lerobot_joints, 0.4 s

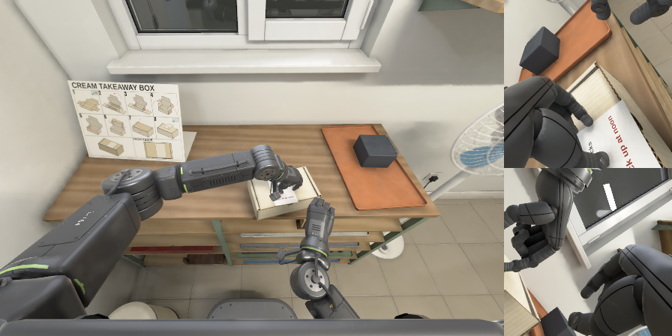R joints -27 18 -31 128 -87 -56 67, 385 -188 900, 70 -45 -56, 62 0 78, 9, tips 12 24 105, 13 55 105, 5 37 62, -8 34 56, -18 33 50. L joints 60 12 -83 88 55 -52 3, 470 -120 853, 7 2 -100, -31 95 0, 19, tips 11 -17 104, 13 -61 105, 6 -37 63, -8 -34 55, -18 -32 50. Torso joints 739. Base. Head 0 52. Camera 126 0 1403, 62 0 -78, 0 -100 0
{"right_j1.pos": -27.0, "right_j2.pos": 18.0, "right_j3.pos": -31.0, "right_j4.pos": 128.4, "right_j5.pos": -87.5, "right_j6.pos": -56.1, "right_j7.pos": 67.1, "right_grip.pos": 11, "right_thumb_x.pos": 12.5, "right_thumb_y.pos": 23.9, "right_thumb_z.pos": 104.6, "right_index_x.pos": 12.9, "right_index_y.pos": 54.9, "right_index_z.pos": 105.0, "right_middle_x.pos": 5.3, "right_middle_y.pos": 36.5, "right_middle_z.pos": 61.9, "right_ring_x.pos": -8.0, "right_ring_y.pos": 33.9, "right_ring_z.pos": 55.6, "right_little_x.pos": -17.9, "right_little_y.pos": 32.9, "right_little_z.pos": 50.4, "left_j1.pos": 60.3, "left_j2.pos": 11.8, "left_j3.pos": -83.4, "left_j4.pos": 87.8, "left_j5.pos": 55.0, "left_j6.pos": -52.2, "left_j7.pos": 3.1, "left_grip.pos": 24, "left_thumb_x.pos": 10.9, "left_thumb_y.pos": -17.0, "left_thumb_z.pos": 104.0, "left_index_x.pos": 12.5, "left_index_y.pos": -60.9, "left_index_z.pos": 105.0, "left_middle_x.pos": 5.6, "left_middle_y.pos": -36.5, "left_middle_z.pos": 62.5, "left_ring_x.pos": -8.0, "left_ring_y.pos": -33.7, "left_ring_z.pos": 54.9, "left_little_x.pos": -17.9, "left_little_y.pos": -32.3, "left_little_z.pos": 49.5, "t1.pos": 739.0, "forward.pos": 0.0, "left.pos": 0.0, "turn_left.pos": 0.0, "pan.pos": -0.1, "tilt.pos": 51.5}

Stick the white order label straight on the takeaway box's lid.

{"right_j1.pos": -21.6, "right_j2.pos": 24.7, "right_j3.pos": -37.9, "right_j4.pos": 115.2, "right_j5.pos": -105.0, "right_j6.pos": -54.6, "right_j7.pos": 96.7, "right_grip.pos": 11, "right_thumb_x.pos": 12.6, "right_thumb_y.pos": 23.8, "right_thumb_z.pos": 104.6, "right_index_x.pos": 12.8, "right_index_y.pos": 54.8, "right_index_z.pos": 104.9, "right_middle_x.pos": 5.2, "right_middle_y.pos": 36.6, "right_middle_z.pos": 61.3, "right_ring_x.pos": -8.1, "right_ring_y.pos": 33.8, "right_ring_z.pos": 55.6, "right_little_x.pos": -17.8, "right_little_y.pos": 32.9, "right_little_z.pos": 50.4, "left_j1.pos": 59.8, "left_j2.pos": 11.8, "left_j3.pos": -83.6, "left_j4.pos": 87.2, "left_j5.pos": 54.7, "left_j6.pos": -51.7, "left_j7.pos": 3.0, "left_grip.pos": 22, "left_thumb_x.pos": 16.4, "left_thumb_y.pos": -19.0, "left_thumb_z.pos": 104.6, "left_index_x.pos": 11.9, "left_index_y.pos": -61.7, "left_index_z.pos": 105.2, "left_middle_x.pos": 5.6, "left_middle_y.pos": -36.5, "left_middle_z.pos": 62.6, "left_ring_x.pos": -8.0, "left_ring_y.pos": -33.7, "left_ring_z.pos": 55.0, "left_little_x.pos": -17.8, "left_little_y.pos": -32.2, "left_little_z.pos": 49.4, "t1.pos": 738.6, "forward.pos": 0.1, "left.pos": -0.1, "turn_left.pos": 0.0, "pan.pos": -0.1, "tilt.pos": 51.5}
